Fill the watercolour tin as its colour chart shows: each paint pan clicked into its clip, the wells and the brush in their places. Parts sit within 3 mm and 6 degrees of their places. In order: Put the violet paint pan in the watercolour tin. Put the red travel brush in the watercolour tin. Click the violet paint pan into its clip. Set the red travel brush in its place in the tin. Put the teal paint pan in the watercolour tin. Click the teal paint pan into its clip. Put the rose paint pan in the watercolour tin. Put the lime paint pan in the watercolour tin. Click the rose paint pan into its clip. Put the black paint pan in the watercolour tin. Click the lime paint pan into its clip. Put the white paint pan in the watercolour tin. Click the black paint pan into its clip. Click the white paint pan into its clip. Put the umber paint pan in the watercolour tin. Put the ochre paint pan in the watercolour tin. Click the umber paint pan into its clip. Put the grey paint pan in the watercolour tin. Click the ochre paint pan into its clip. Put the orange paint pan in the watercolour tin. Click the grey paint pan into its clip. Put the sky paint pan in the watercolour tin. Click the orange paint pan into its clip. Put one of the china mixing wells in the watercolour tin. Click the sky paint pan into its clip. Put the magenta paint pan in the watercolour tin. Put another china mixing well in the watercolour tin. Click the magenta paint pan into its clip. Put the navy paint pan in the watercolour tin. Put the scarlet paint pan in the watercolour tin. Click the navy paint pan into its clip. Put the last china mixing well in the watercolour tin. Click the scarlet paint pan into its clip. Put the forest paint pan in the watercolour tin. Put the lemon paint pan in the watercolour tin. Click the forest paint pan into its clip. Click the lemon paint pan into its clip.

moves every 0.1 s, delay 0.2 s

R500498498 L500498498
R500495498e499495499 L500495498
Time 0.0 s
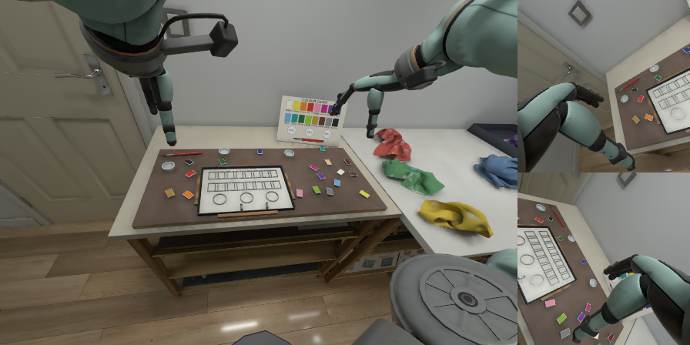C544 R553545343500600500451500587081t513490603i518589604m503590605e615513270 L465539318500600500549500413081t513510603i518411604m503410605e419497250

R500488497501500500500e498484496 L500488497501500500500e505487495
R500480496e498474495 L500480496e508476491
R501474496e499470497 L500474495e509473491
R501472497e499472500 L501473497e509475493
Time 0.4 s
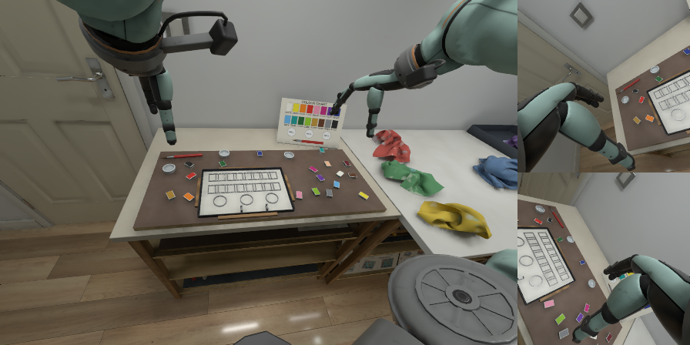C543 R552544344500600500451500587081t513490603i518589604m503590605e613511269 L465538319500600501549500413081t513510603i518411604m503410605e419495248

R500477499e500476502 L500477499e507479496
R499481500e501479503 L499481500e505481497
R498481500e502479503 L498481501e505481497
R498480500e502479503 L498481499e505481497
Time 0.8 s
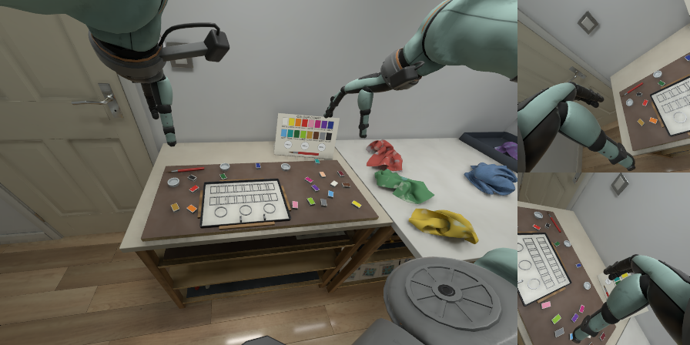C541 R549545350500600500451500587081t513490603i518589604m503590605e610511276 L461539325500600500549500413081t513510603i518411604m503410605e419496251

R499480499e501479502 L499481498e504481497
R500481498e501480503 L499481499e504482498
R499484499e501480503 L499485499500500500500e504483500
R499491500500500500500e500484503 L499493500e502489501
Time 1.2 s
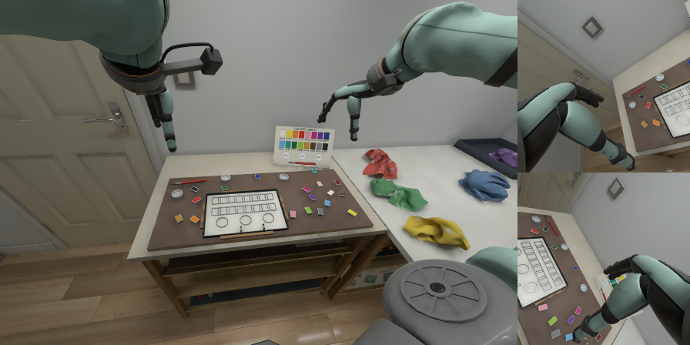C539 R546546354500600500451500587081t513490603i518589604m503590605e608511280 L459541329500600501549500413081t513510603i518411604m503410605e419496253

R499498500e500493502
hold
hold
hold
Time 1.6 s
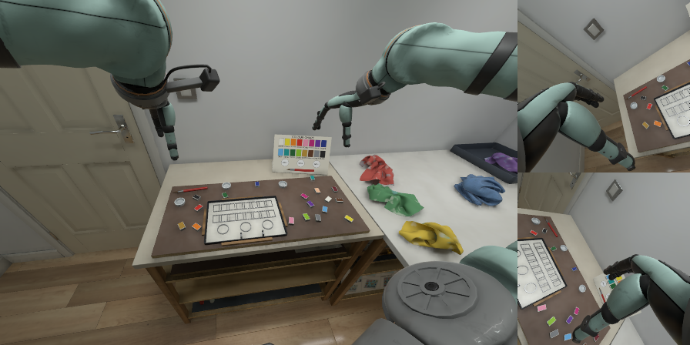C538 R545550357500600500451500587081t513490603i518589604m503590605e607511283 L457544331500600500549500413081t513510603i518411604m503410605e418498255

hold
L500497497500500500500 B503499495
B512498482
B523495466
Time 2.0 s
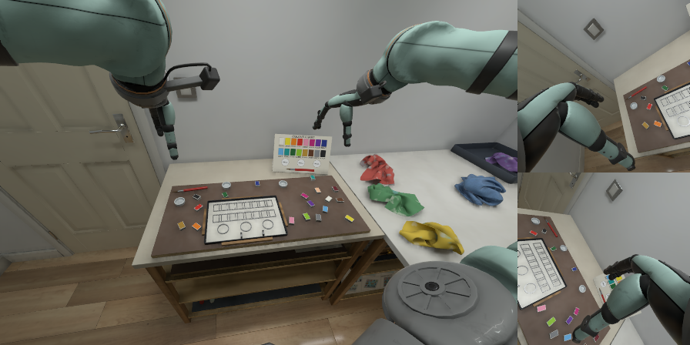C538 R545549357500600500451500587081t513490603i518589604m503590605e607511284 L458544331500600500549500413081t513510603i518411604m503410605e418498255

B533492452
B540490442
B543489436
B544489435
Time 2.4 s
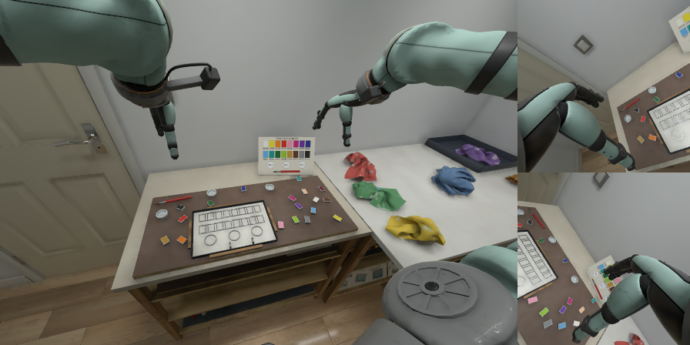C538 R545549357500600500451500587081t513490603i518589604m503590605e607511284 L458544332500600500549500413081t513510603i518411604m503410605e418498256

B541490439
B535491448
B527494461
B516497477
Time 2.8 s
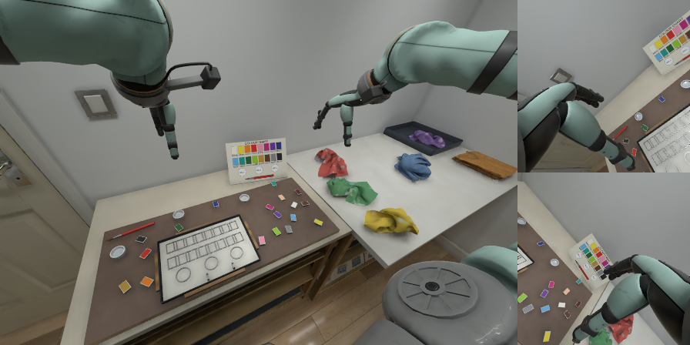C539 R545550356500600500451500587081t513490603i518589604m503590605e607511281 L458544330500600500549500413081t513510603i518411604m503410605e419497250

hold
hold
hold
hold
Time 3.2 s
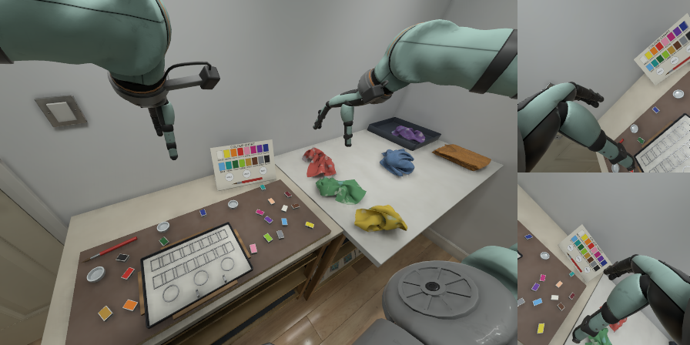C538 R545549356500600500451500587081t513490603i518589604m503590605e607510281 L458543330500600500549500413081t513510603i518411604m503410605e418497254

hold
hold
hold
hold
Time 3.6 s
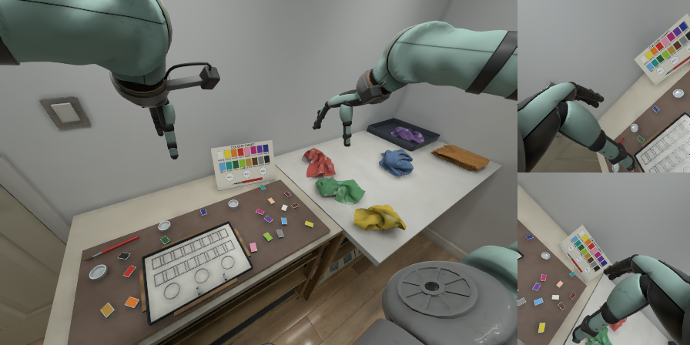C539 R545550357500600500451500587081t513490603i518589604m503590605e607511282 L458544331500600500549500413081t513510603i518411604m503410605e418498254

hold
L500499497
L499503499499501500500
L497509500498503499500
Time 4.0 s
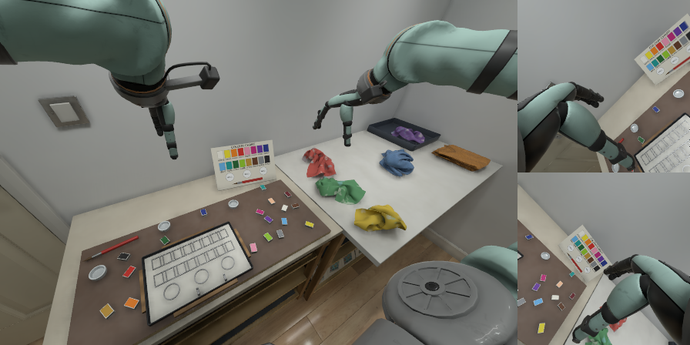C538 R545549356500600500451500587081t513490603i518589604m503590605e607511283 L458544331500600500549500413081t513510603i518411604m503410605e418498255

L494517500497505499500e486517508
L492525498496506499500e481526511
L490532497496508498500e476533510
R499498498 L488537496496510497500e471541509
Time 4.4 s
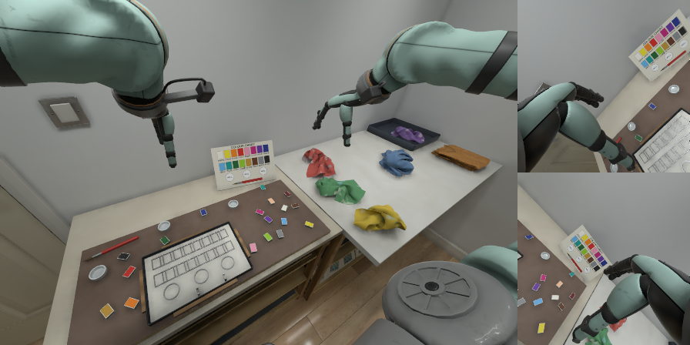C538 R545550357500600500451500587081t513490603i518589604m503590605e607511283 L455552331501600495543495410081t513510603i518411604m503410605e412505258

L486540494496511496500e468549507
L485543492497510495500e468554503
L483545491498510495500e468560497
L479544489500509495500e468565490
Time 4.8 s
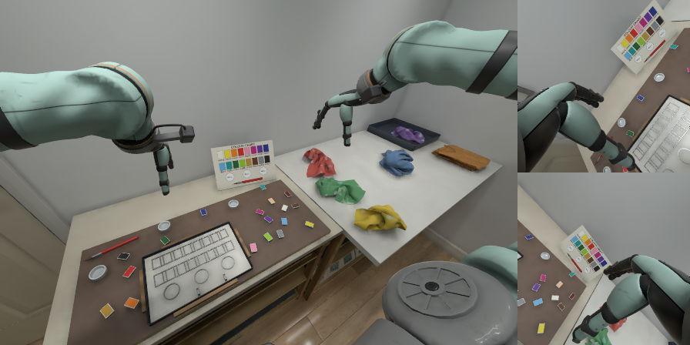C539 R545549356500600500451500587081t513490603i518589604m503590605e607511282 L449573328506599489526487404081t513510603i518411604m503410605e399525260

L476543485502507495500e470567481
L473544482503505496500e474569475
L470541480504503497500e479566468
L468540477504501498500e484562462
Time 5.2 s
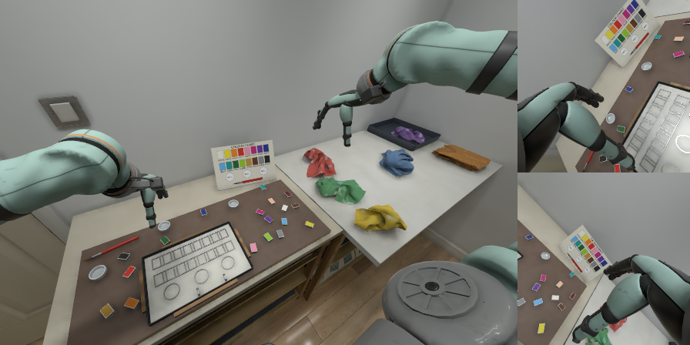C538 R545549357500600500451500587081t513490603i518589604m503590605e607511282 L440590324511599491516489402081t513510603i518411604m503410605e386554252

L467537475504499500500e489555458
L466535473503497502500e494549456
L467531471503496504500e497542455
L470526470502496505500e500534457
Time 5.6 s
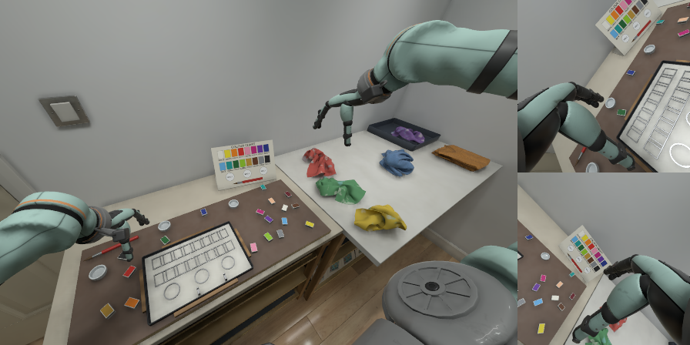C538 R545549357500600500451500587081t513490603i518589604m503590605e607511282 L425607314511599497517495402081t513510603i518411604m503410605e380579234

L472522472501496506500e502527461
L476518475501497505500e503520467
L482514479500497505500e503514473
L487509484500497504500e503509482
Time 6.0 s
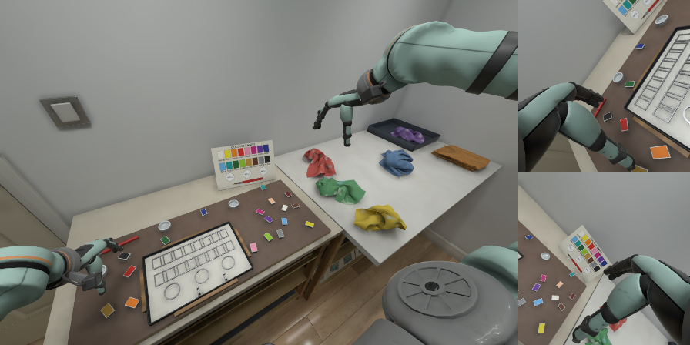C538 R545549357500600500451500587081t513490603i518589604m503590605e607511283 L412618302504600500523499403081t513510603i518411604m503410605e381592216

L492504490e502505489
hold
L500499499
hold
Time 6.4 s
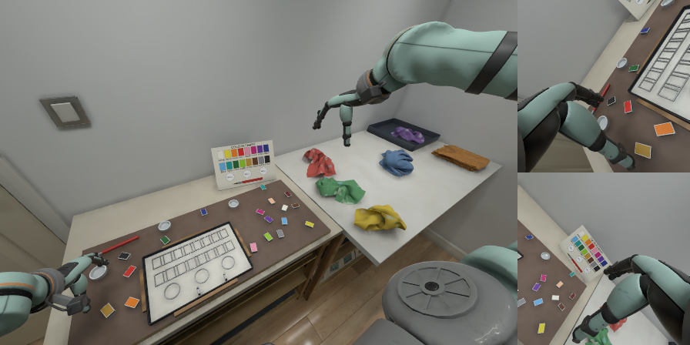C538 R545549357500600500451500587081t513490603i518589604m503590605e607511283 L408621297501600500525500403081t513510603i518411604m503410605e381595210

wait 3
L500498498
L500497498
hold
hold
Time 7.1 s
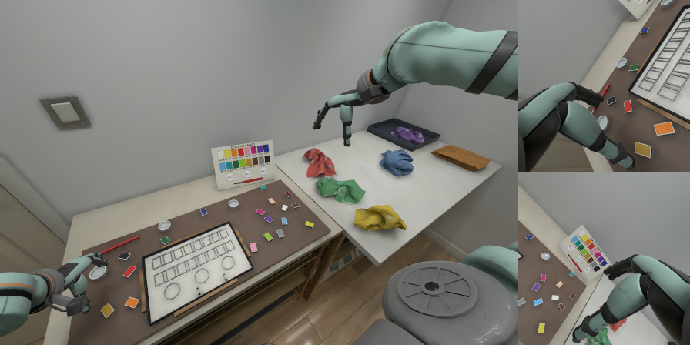C538 R545549357500600500451500587081t513490603i518589604m503590605e607511283 L408621297501600500525500403081t513510603i518411604m503410605e381594210

hold
R499501499
R497507500499498499500
R494515502498495497500
R489525504498493495500e501519527
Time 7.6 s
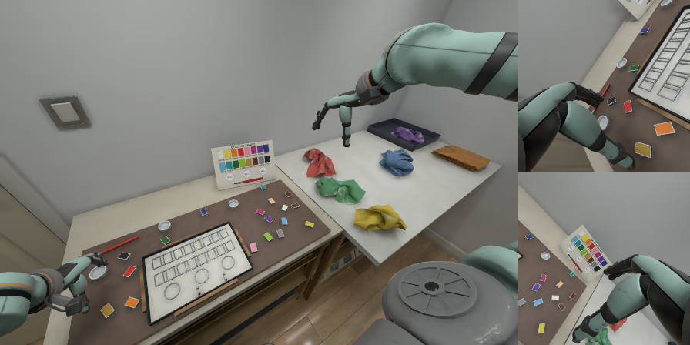C538 R544551357500600499450501586081t513490603i518589604m503590605e607512285 L408620297501600500525500403081t513510603i518411604m503410605e381594210

R485535505497491494500e501528534
R481542505497489494500
R478547503498488495500
R474550501499488496500
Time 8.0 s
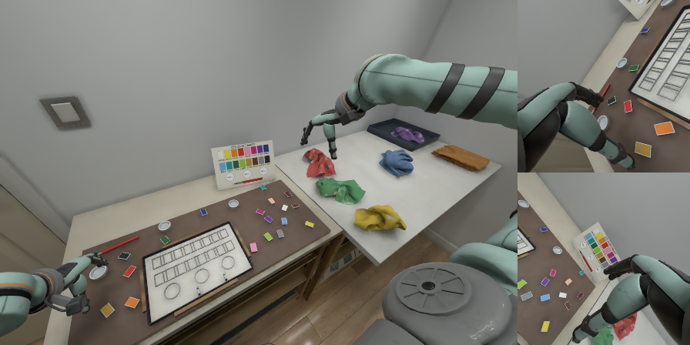C538 R538566360509599495439509578081t513490603i518589604m503590605e607523299 L408620297501600500525500403081t513510603i518411604m503410605e381594210

R471552498500489497500e489561537
R469552496501490499500e486571531 Le500500500
R468549494502492502500e484575521
R468546491502495503500e480576512
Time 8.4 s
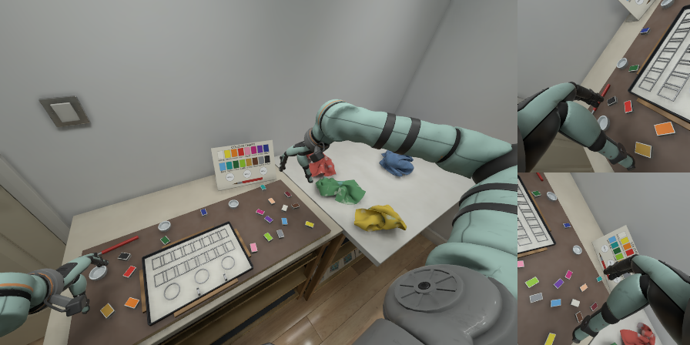C538 R526590360514599496427513567081t513490603i518589604m503590605e603550314 L408620297500600500525500403081t513510603i518411604m503410605e381594210

R470541489502498504500e477574503
R473535489502500505500e476568495
R476530488502502506500e476563488
R481525489502505505500e476555483
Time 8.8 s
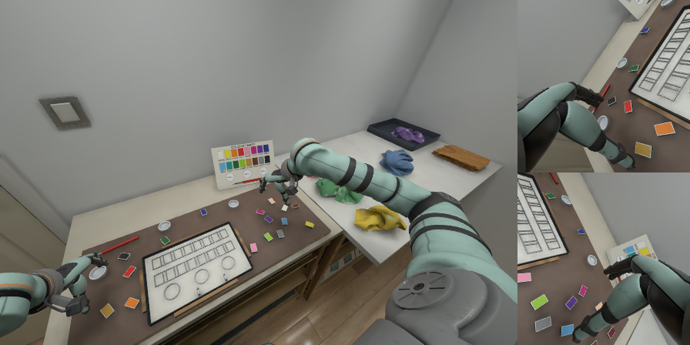C538 R512609356508600499423507564081t513490603i518589604m503590605e594581316 L409620297501600500525500403081t513510603i518411604m503410605e381594209

R485520490501506504500e478544482
R489514492500505504500e482534484
R493510494500504503500e486525487
R497506496500503501500e491515491
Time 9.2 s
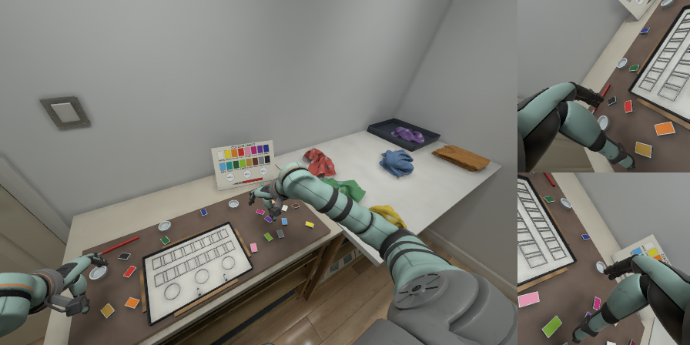C538 R505619353501600500428501569081t513490603i518589604m503590605e584602309 L409620297501600500525500403081t513510603i518411604m503410605e381594210

R499501498 L500498499500500501500
hold
hold
hold
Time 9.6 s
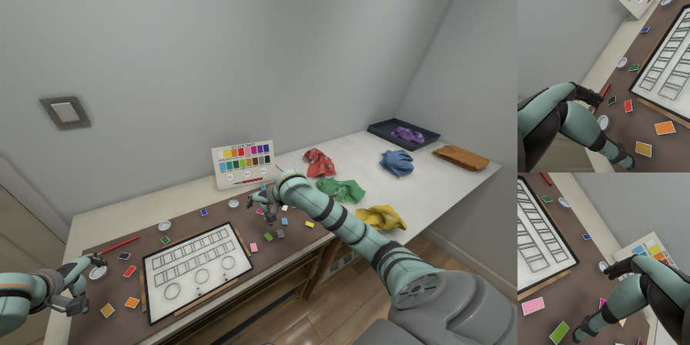C538 R504621352500600500430500571081t513490603i518589604m503590605e582605306 L408620297500600500525500403081t513510603i518411604m503410605e381594210

hold
R500498499
R500497498
hold
R501498499
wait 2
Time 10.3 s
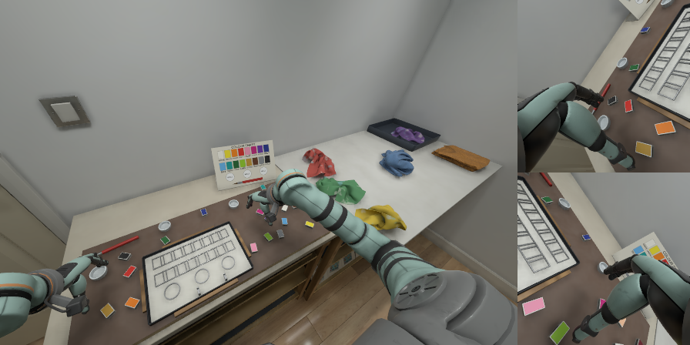C538 R504620351500600500430500571081t513490603i518589604m503590605e582605306 L408620297500600500525500403081t513510603i518411604m503410605e381594210

R506505508t500504501i500497501m500496500
R513513519501499500500t500509501i500491501m500491500
R518520526t500511501i500489501m500488500
R520525528500498501500t500513500i500488500m500488500
R518526525t500511500i500490500m500488500
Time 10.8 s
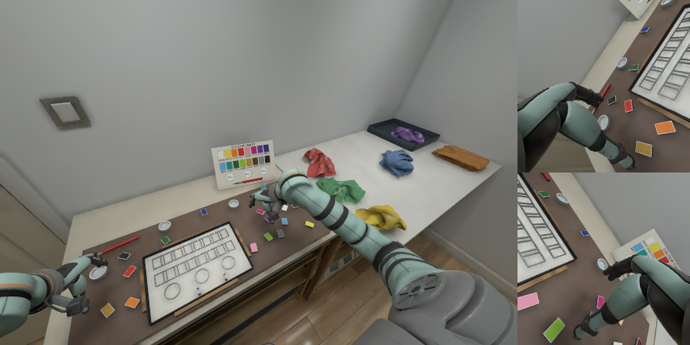C538 R509626359500600500429500571071t513498605i518580606m503581605e584606305 L408620297500600500525500403081t513510603i518411604m503410605e381594210

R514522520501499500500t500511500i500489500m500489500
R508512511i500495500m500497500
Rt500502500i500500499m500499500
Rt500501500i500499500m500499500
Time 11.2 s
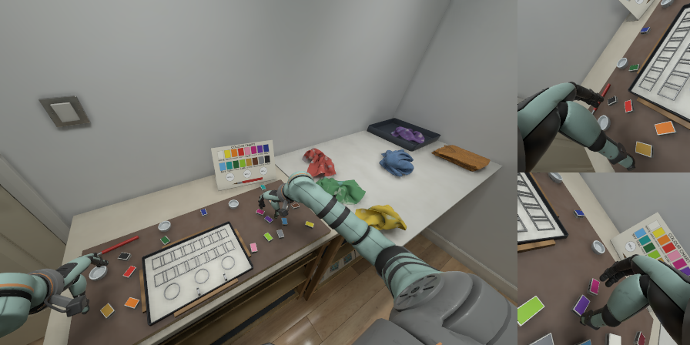C538 R515636368500600500428500569047t513509605i518569606m504569605e584606303 L408620297500600500525500403081t513510603i518411604m503410605e381594210

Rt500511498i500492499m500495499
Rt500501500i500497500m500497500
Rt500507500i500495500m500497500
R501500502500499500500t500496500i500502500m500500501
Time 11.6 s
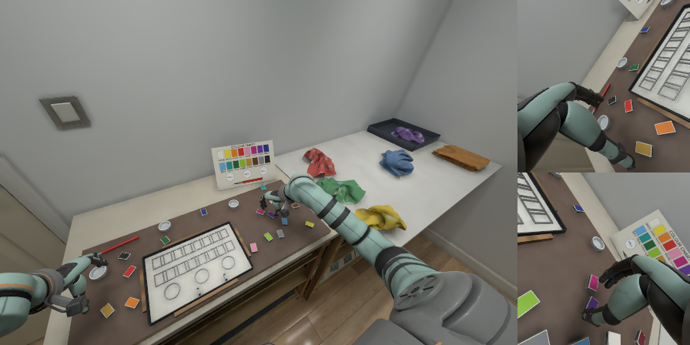C538 R515636368500600500428500569038t513516604i518565605m504567605e584607303 L408620297500600500525500403081t513510603i518411604m503410605e381594210

R504504508500497500500t500497500i500502500
R507510514500495500500m500501500
R508516516500493500500e492502504
R508519514501493500500
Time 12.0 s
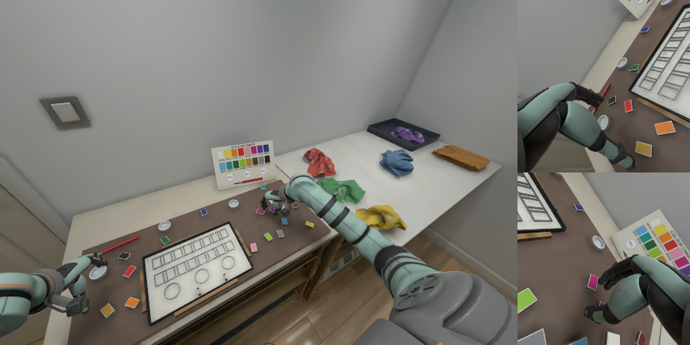C538 R517639372500600500425500566040t513513604i518566605m504566606e584606304 L408620297500600500525500403081t513510603i518411604m503410605e381594210

R505517509501494500500
R502512503500496500500
R501505500
R500500499
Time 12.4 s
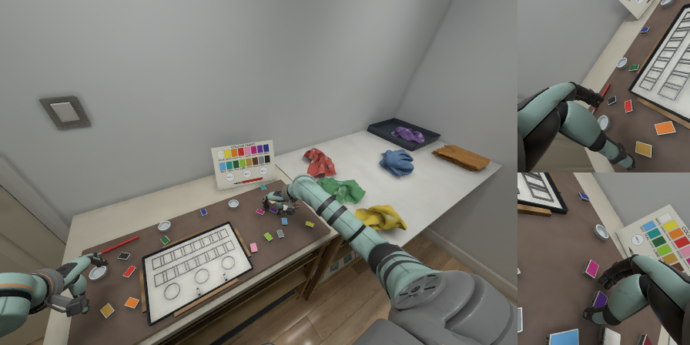C538 R519646376500600500419500559041t513513604i518566605m504567605e581607305 L408620297500600500525500403081t513510603i518411604m503410605e381594210

hold
hold
R501488500500499500500
R502477502500498500500
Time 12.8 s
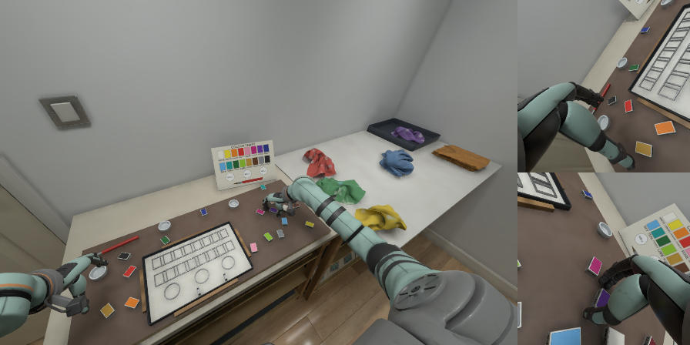C538 R519647376500600500419500558041t513513604i518566605m504567605e581607305 L408620297500600500525500403081t513510603i518411604m503410605e381594210

R504473505500498500500
R505475507501497500500
R504484505
hold
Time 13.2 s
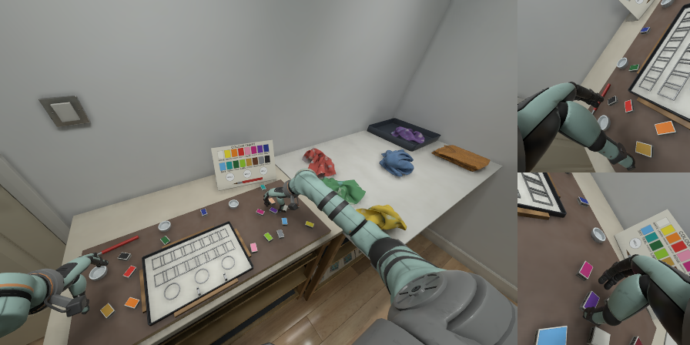C538 R520638378500600500417500556041t513513604i518566605m504567605e583602309 L408620297500600500525500403081t513510603i518411604m503410605e381594210

hold
hold
R499508498499500499500
R498517498
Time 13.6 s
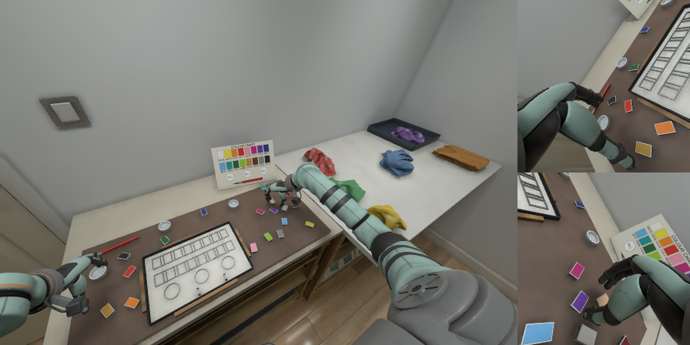C538 R521636379500600501416500555041t513513604i518566605m504567605e583602309 L408620297500600500525500403081t513510603i518411604m503410605e381594210

R499519498
R499516498
R500512498
R500509498
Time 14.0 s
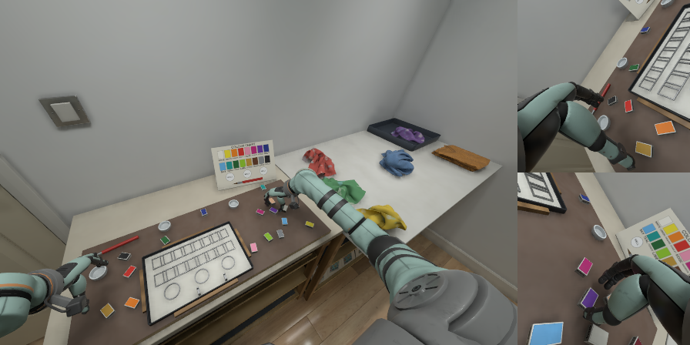C538 R520644379501600500416501555041t513513604i518566605m504567605e581604308 L408620297500600500525500403081t513510603i518411604m503410605e381594210

hold
R500500499
hold
hold
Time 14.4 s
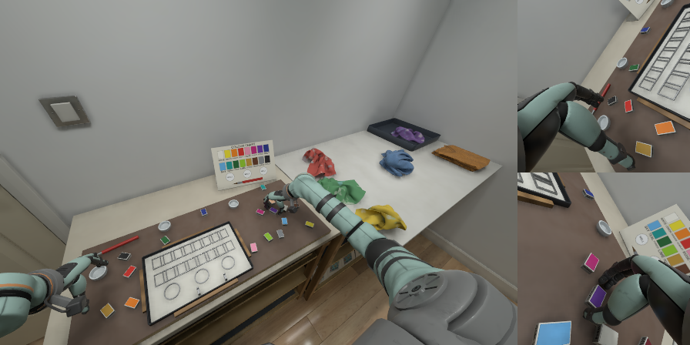C538 R520647379501600500416501555041t513513604i518566605m504567605e580606307 L408620297500600500525500403081t513510603i518411604m503410605e381594210

R501499499t500503500i500498500m500497500 L498499504500499500500t500498501i500502501m500503500
R501500499t500505500i500495500m500495500 L495500509500497500500t500492501i500508501m500508500
Rt500505500m500495500 L493502513500497500500t500489501i500511501m500512500
Rt500504500i500496500m500495500 L492504515500496500500t500488500i500512500m500512500
Rt500501500m500498500 L491505517500495500500t500488500i500511500m500512500
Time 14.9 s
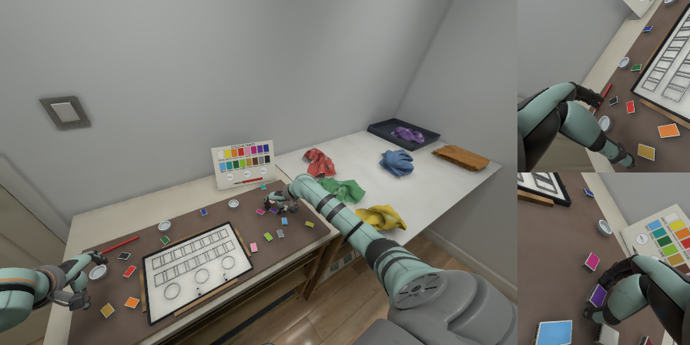C538 R520647379501600500416501555033t513516604i518562605m504563605e580606307 L406621301500600500528500404072t513503605i518419606m503418605e382595213

R499496498500501500500t500506499i500496499m500498499 L490506519500495500500t500488500i500511500m500512500
R494488496500502501500t501516496i500490498m500495498 L489505520501495500500t500486500i500512500m500512500
R487479492500503501500t502525492i499484496m500491497e498500502 L489506520501495500500t500488500i500511500m500512500
R475477485499505502500t502525492i499484496e493503500 L489506520501495500500t500496500i500502500m500501500
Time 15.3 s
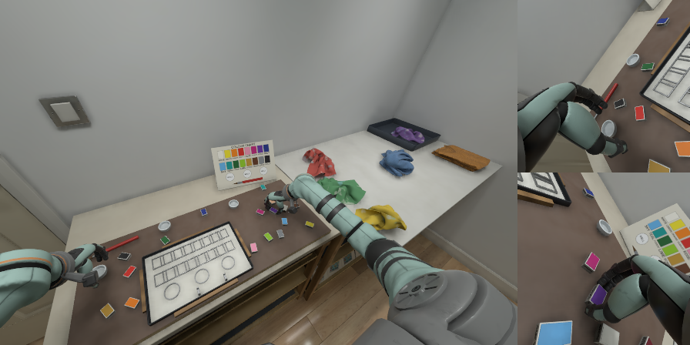C538 R520646378501600500417501556028t513519604i518560605m504560605e581605307 L402624308500600499535499406047t513491605i518431606m503431605e384596219

R465480479499508503500m500491497e488507499 L489506520501494500500t501488498i500507499m500504499
R459485475499510503500t502522493i500485496m500492498 L489506520501494501500t500498500i500503500m500503500
R457490474499511504500t502519495i500488497m500493499 L489507519500495501500t500495499i500506499m500504499
R456493474499511504500t501515496i500490498m500495499 L489506520500495500500t501487496i500511497m500507498
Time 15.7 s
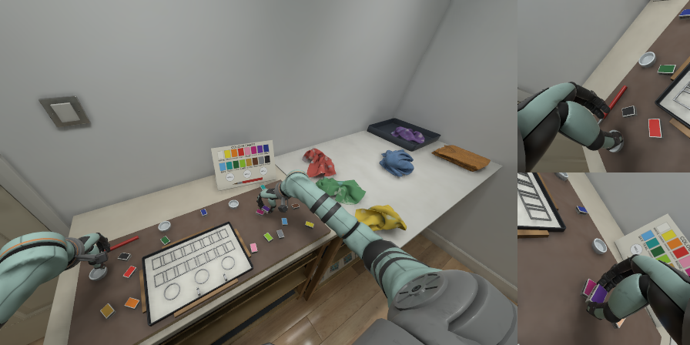C538 R507638371497600499423499564025t513521604i517559605m503559605e576608306 L398627318501600500542499409028t513479604i518440605m504438605e387596227

R457495474499510504500t501512497i500492498m500496499 L489507520501495500500t500502500i500499500m500501500
R457498474500510504500t501508498i500495499m501497499e466518489 L489507520501495501500i500496501m500499501
R456501473500511504500t500505499i500496499m501498499 L489507519501494501500
R457505474500510504500t500504499i500497499 L490507518501495500500
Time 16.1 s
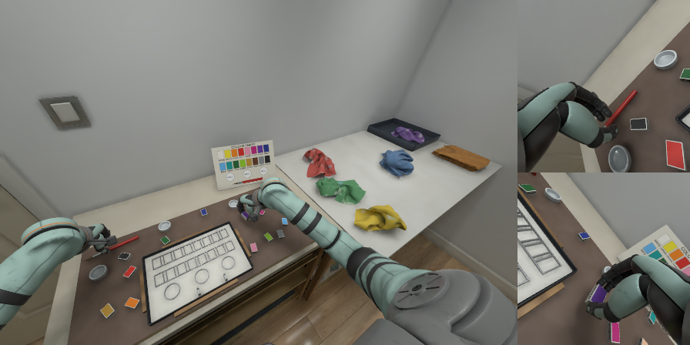C538 R488636360491600498435496576026t513520604i517559605m503559605e564615303 L392631327501600499549499413018t513474603i518445604m504443604e391596235

R460508475500510504500t500506499i500496499m500497499 L491506517501496500500
R470511480501508503500t501510498i500494499m500496499 L493506514501496501500
R481512487501506502500t501514497i500492498m500495499 L495506510501496501500
R492508493i500491498 L498503505
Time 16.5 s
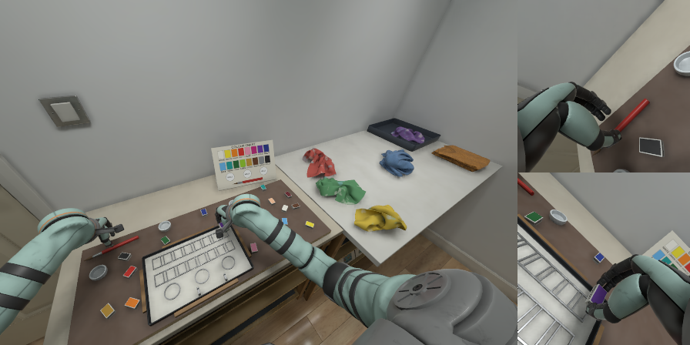C538 R468640349485599501449492586027t513519604i518559605m504559605e550621296 L388636336501600500556499417027t513480604i518441605m503441605e395594243

Rt501514497m500494499
R501499499t501513497
Rt501512497i499492498m500495498
R500499500t501510498i499494499m500496499 L500499499
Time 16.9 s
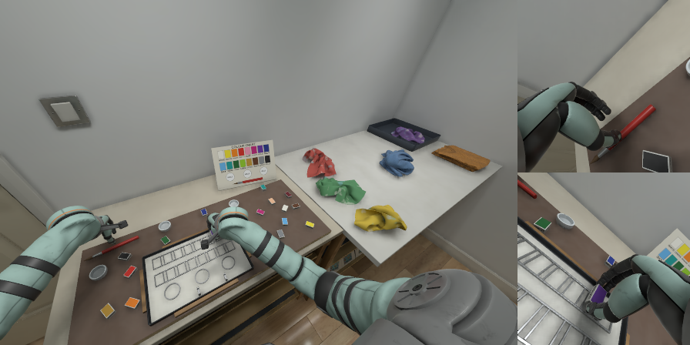C538 R466643347484599501452491587026t513520604i518559605m504559606e548622294 L387637338500600500558500418027t513480604i518441605m503441605e396594244

R501503500t501509498 L501505500
R502507500t500508498i500495499m500497499 L503512500
R504506499 L503514500
R505501498500500499500t500508499 L502513499
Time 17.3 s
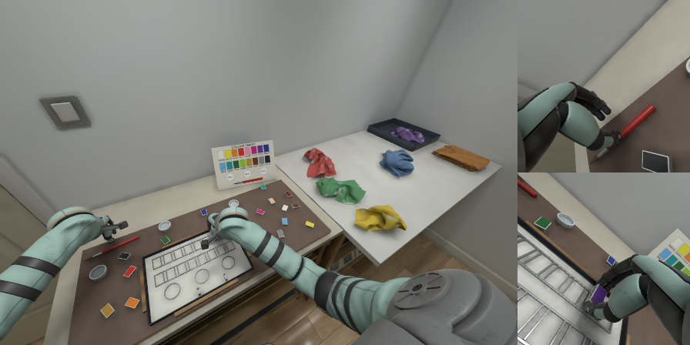C538 R466644347484599501451491587027t513520604i517559605m504559606e548622294 L387639338500600500558500418027t513480604i518441605m503441605e397595244

R502499499500500495500t500509498 L502511499
R499500499499500491500t501510498i500494499m500496499 L501509499
R498501499499500490500 L500507499
R499501500500500491500t500509498 L501505499500501500500
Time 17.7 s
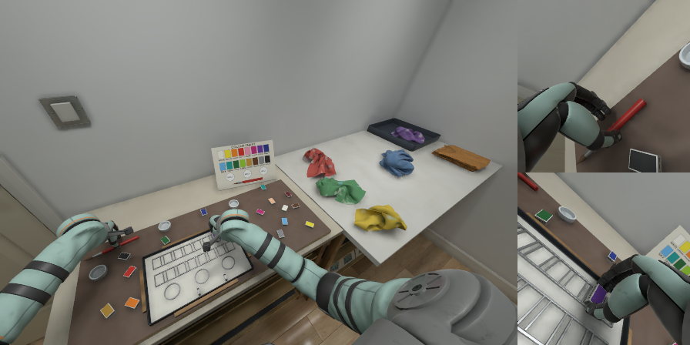C538 R467645347490599501451494587027t513520604i518559605m504559605e546622294 L388645338500600500558500418027t513480604i518441605m503441605e398597244

R500499500500500495500 L501502499
R501499499
hold
hold
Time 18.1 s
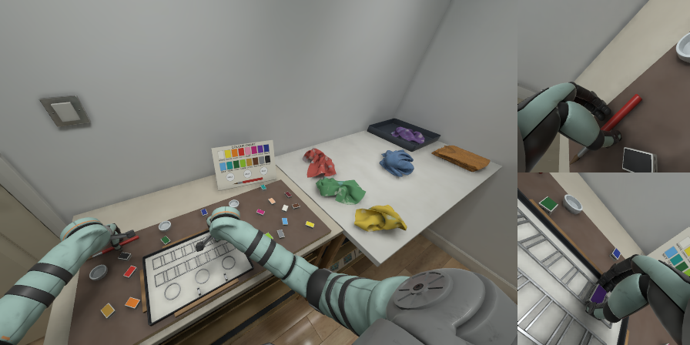C538 R467646347500600500451500587027t513520604i518559605m504559605e543621295 L388648338500600500557500418027t513480604i518441605m503441605e399597244

hold
Rt500506499i500496499m500497499 L501499499t500498500i500502500m500503500
R501500500t500502500i500499500m500499500 L501500499t500493500i500508500m500508500
Rt500499500i500501500m500501500 Lt500497500i500504500m500501500
Rt500499500i500502500m500502500 Lt500490498i500506498m500503499
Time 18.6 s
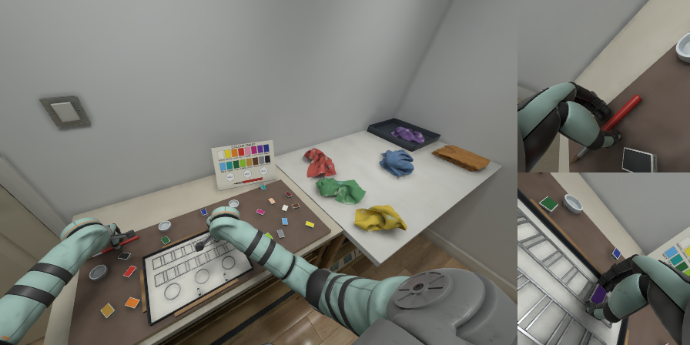C538 R466646347500600500451500587027t513519604i518559605m504559605e543621295 L388648338500600500557500418025t513480604i518442605m504442605e399597244

R501499499t500498500i500502500m500503500 Lt500498500i500503500m500504500
R501496499t500498500i500503500m500503500 Lt500498500i500503500
R500489499t500497500i500503500m500503500 Lt500500501i500502501m500504500
R501484498499500499500e496497505 L501497499t500498501i500503500m500503500
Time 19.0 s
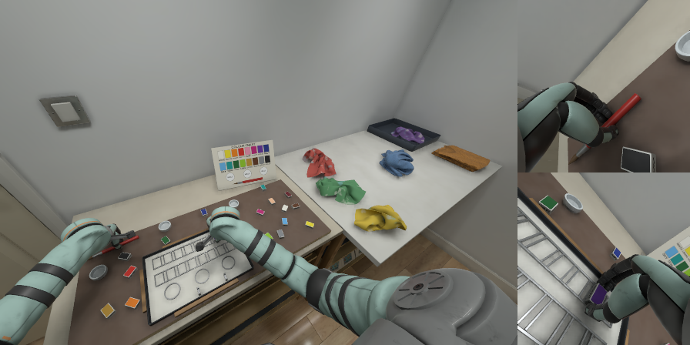C538 R467646347500600500451500587031t513517605i518561605m504561605e543621295 L388648338500600500557500418012t513473603i518448605m504448605e399597244

R505488490493500496500e495496506 L504491498
R508496484488500494500e494497505 L509484496499500500500t500496499i500503499m500502499
R506504488492500495500e498498503 L518482493497500499500t501486495i499509497m500504498
R502511495 L527483491496501497500t502480492i499513495m500506497
